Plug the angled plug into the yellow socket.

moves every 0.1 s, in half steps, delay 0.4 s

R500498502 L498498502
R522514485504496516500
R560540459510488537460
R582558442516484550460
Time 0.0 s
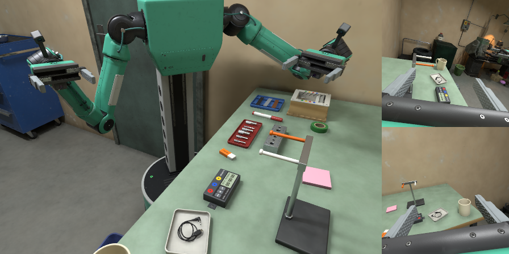C530 R424549392566508426426492433110e397622482 L578550408426507433432491573110e635583529

R588564439517482556460e446444416
R588566443515480557460e461438406
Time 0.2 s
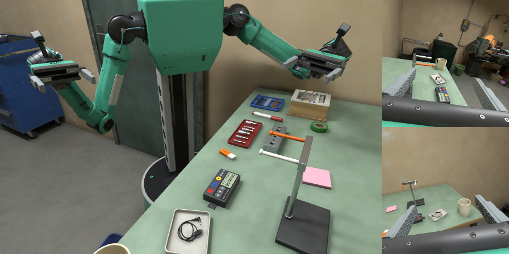C530 R426550391567512426427489432110e395621481 L578550408426507433432491573110e635583529

R586566446514478555463e476436400
R584570448514476555500e496438396
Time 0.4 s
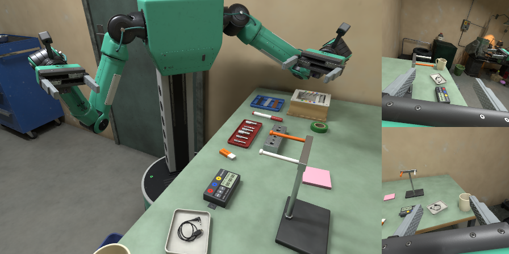C530 R435556385567528432434481427070e389616475 L578550408426507433432491573110e635583529

R585574452513476555500e520442397
R585576454513476557500e545448400 L500498502
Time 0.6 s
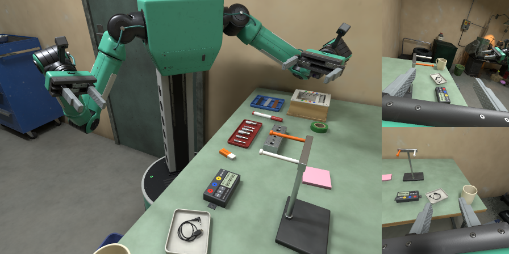C530 R444564378564546439445472421031e384610465 L578550408426507433432491573110e635583529

R583578456513476555500e565456406
R584580460514476553500e580462414
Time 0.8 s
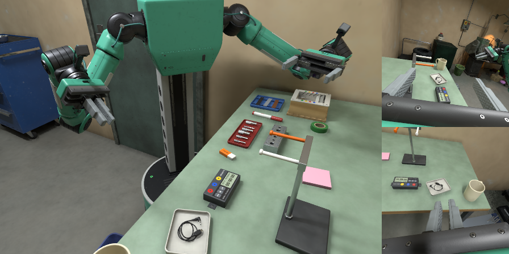C530 R454572372558562447459467415013e384603454 L578550408426507433432491573110e635583529

R584584462516476554500e589458417
R584584464518476554500e587440415
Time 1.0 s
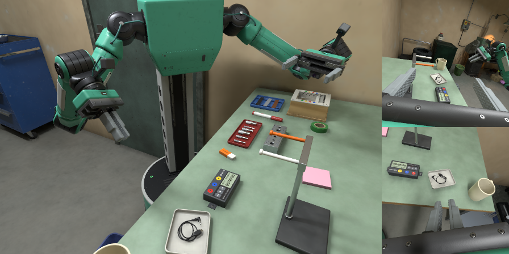C530 R463580366548576456474464410013e388598443 L578550408426507433432491573110e635583529

R583582466520478554500e593426417
R577572467524482550500e608418423
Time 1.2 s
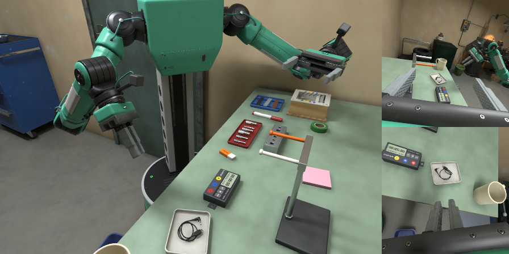C530 R472589362535586464490465407013e396594434 L578550408426507433432491573110e635583529

R573558467528486547500e633420434
R561538473525490537500
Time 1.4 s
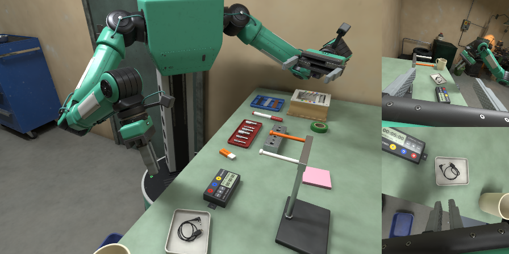C530 R481599358519594473505472404013e405588425 L578550408426507433432491573110e635583529

R544520483517494522500
R525510491507496509500
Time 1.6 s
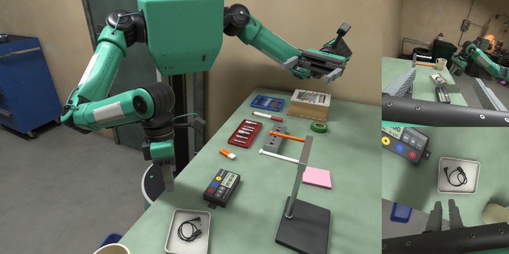C530 R489608354502598483516483403013e416579416 L578550408426507433432491573110e635583529

hold
hold
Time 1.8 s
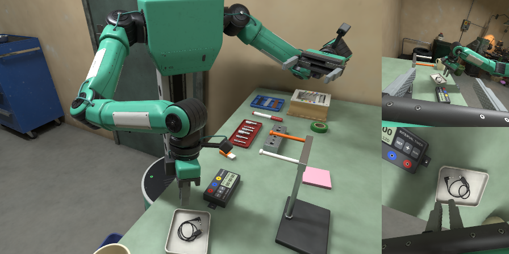C530 R496613350487599493522495403013e430572412 L578550408426507433432490573110e635583529

R498498502500500500500
hold
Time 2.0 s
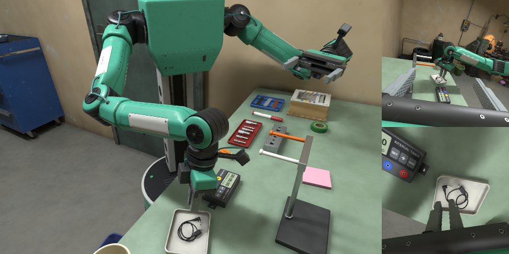C530 R499614349483598496523500403013e437570411 L578550408426506433432490573110e635583529

hold
R496512502
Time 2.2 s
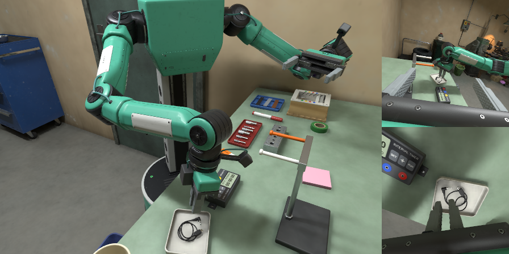C530 R499614349483598496523500403013e437570411 L578550408426507433432491573110e635583529

R492532503
R490540501
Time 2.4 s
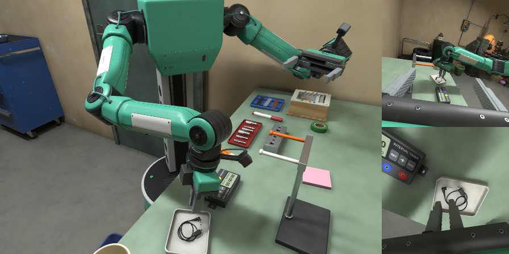C530 R499614349483598496523500403013e437570411 L578550408426507433432491573110e635583529

R492536501
R494530503
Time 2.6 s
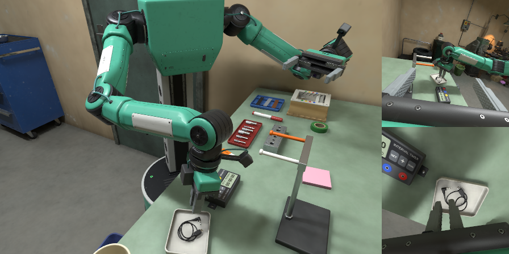C530 R500615349483598496523500403013e437570411 L578550408426506433432491573110e635583529

R496524502
R498514502
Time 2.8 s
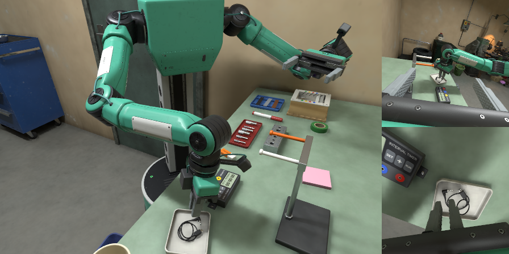C530 R499620349483598496523500403013e437572411 L578550408426507433432491573110e635583529

R498506502
R498502500
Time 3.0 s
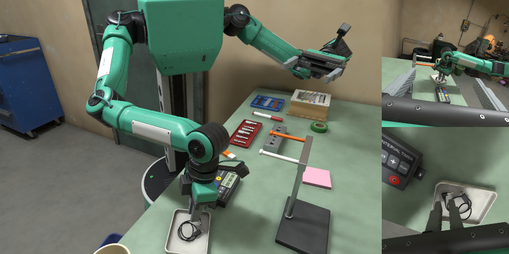C530 R498623349483598496523500403013e437573412 L578550408426507433432491573110e635583529

R498502500500500498487
hold
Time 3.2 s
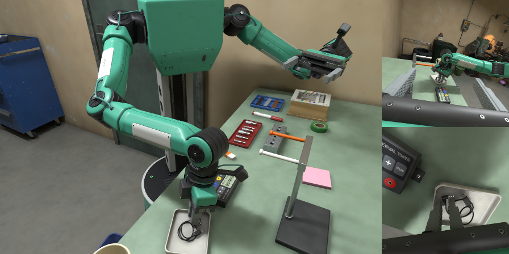C530 R498625349483598496523500403013e437574412 L578550408426507433432491573110e635583529

R498502502
hold
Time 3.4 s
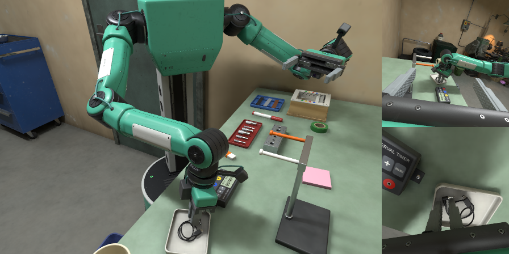C530 R498625349483598496523500403013e437574412 L578550408426506433432491573110e635583529

hold
hold
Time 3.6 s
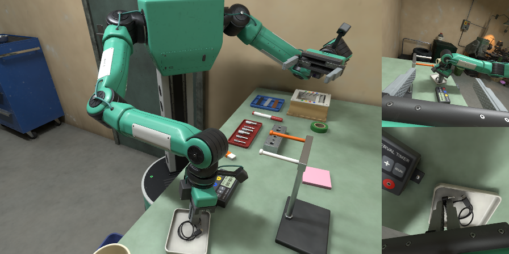C530 R498625349484599496523500403005e436574412 L578550408426506433432491573110e635583529

hold
hold
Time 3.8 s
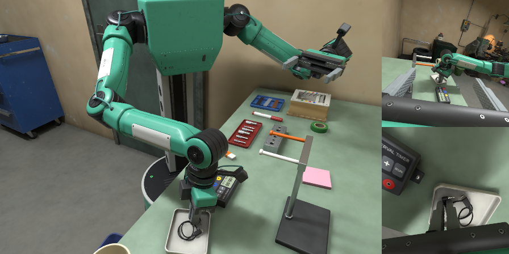C530 R498625349484599495523499403005e436574412 L578550408426507433432491573110e635583529

R500472504502496498500 L470504483483500478460
R503442508503488492500 L441512465467502456460
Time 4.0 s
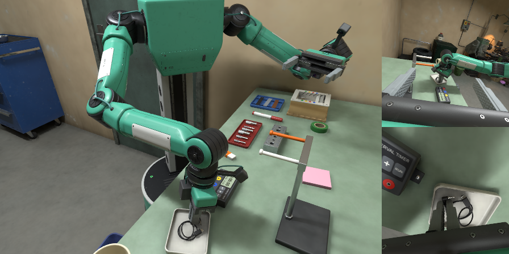C530 R498625349484599495523499403005e436574412 L578550408426507433432491573110e635583529

R507418509506472479500e475484493 L428514456459504446460
R512410517508458469500e465488496 L431514458461504444460
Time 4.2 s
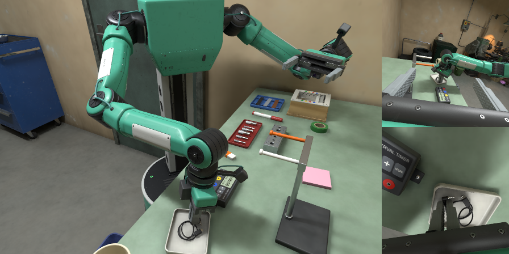C530 R498625349484599495523499403005e436574412 L578550408426506433432491573110e635583529

R518404520506450463500e463486494 L431512460461504446460
R521404522502448462500e467488496 L433512460461506446467
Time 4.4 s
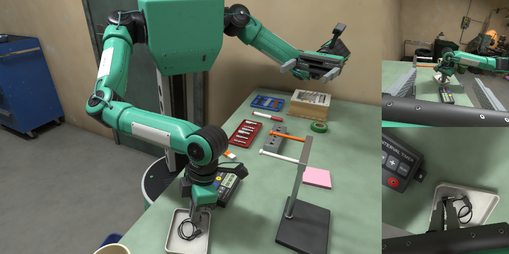C530 R499620350486599496527500404005e435572412 L572551404427510432433510573085e634584524

R527406525497448460500 L435516459463508446500
R532410530495448458500 L435516459465510446500
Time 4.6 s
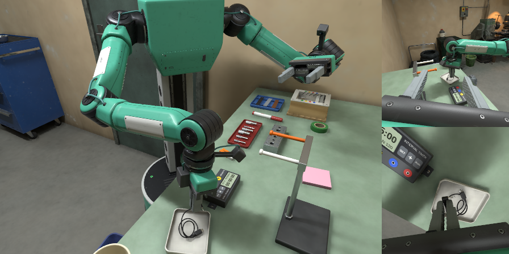C530 R501610351498600497542498409005e430571411 L565553399429515431439535571046e632584517

R536412534491448459500 L433516460465512446500
R536416534487452459500 L433512460465512446500
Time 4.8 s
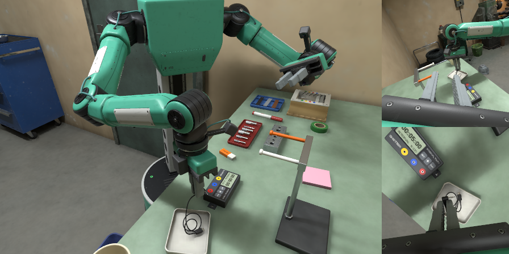C530 R503600353513599499558491419005e426570411 L557555394431519430450557565013e629584510

R532426530488460463500 L435514459465512446500
R525440525488468469500e502510504 L435514459465514446500
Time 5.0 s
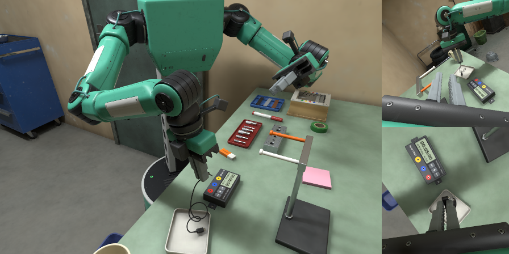C530 R507590356528596501571480432005e423569411 L550557390433524430465574558013e626583503

R516464516492480481500 L437516459467516443500
R507486507 L441514461467518445500
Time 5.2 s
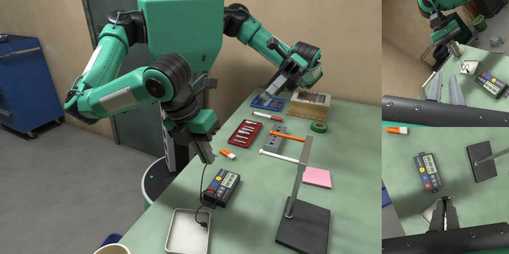C530 R511581359542591503578466447005e421569411 L543558385435528430484586549013e623582496

R502496504 L451514463470520447500e478462446
L464516470472518451500e483460456
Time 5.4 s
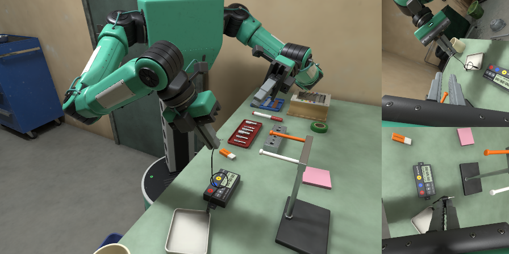C530 R513574362552585505579454459005e421570411 L536560380437532429505593537013e620580489

L475514475480514464500
L479512478489508479500
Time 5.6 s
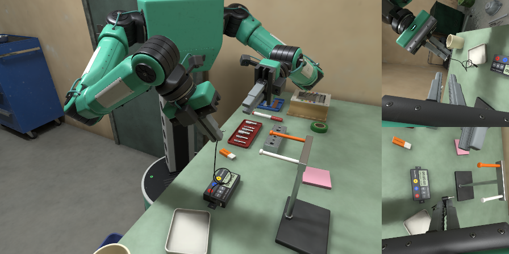C530 R514573363554584506579451462005e421571411 L529562375440536429527593525013e616577482

L488508487495504491500
hold
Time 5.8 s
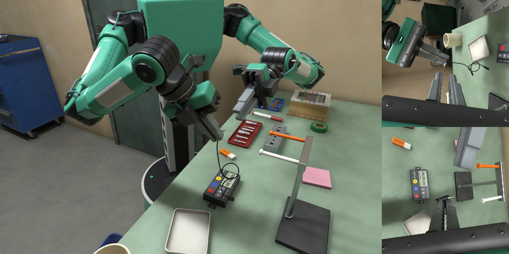C530 R515573363554584506579451462005e421570411 L525564371442540429546588512013e615572477

hold
hold
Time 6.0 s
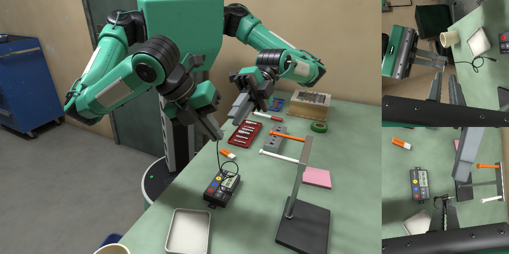C530 R515573363554584506579451462005e421570411 L523566369443542429554584507013e613571475

hold
hold
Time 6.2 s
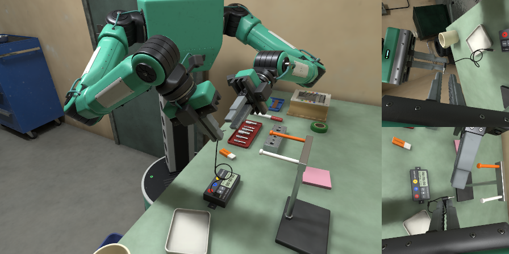C530 R514573363554584506579452462005e421570411 L522566368443542429555584506013e612571474

L498496504
R498496504
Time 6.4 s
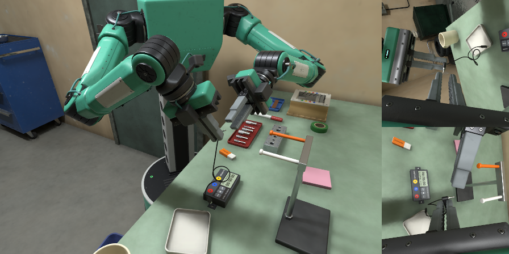C530 R515573363554584506579452462005e421570411 L523566368443542429555584506013e612571474

hold
hold
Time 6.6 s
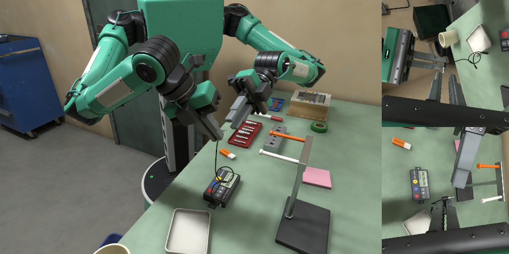C530 R514573363554584506579452462005e421570411 L523566368443542429555584506013e612571474

hold
hold
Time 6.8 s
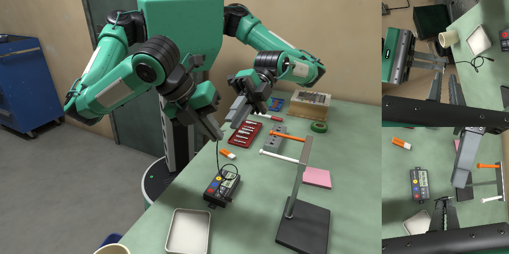C530 R514573363554584506579452462005e421570411 L522566368443542429554584506013e612571474

hold
hold
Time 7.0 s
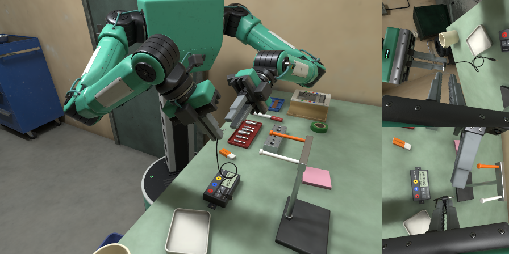C530 R514573363554584506579452462005e421570411 L522566368443542429554584506013e612571474

hold
hold
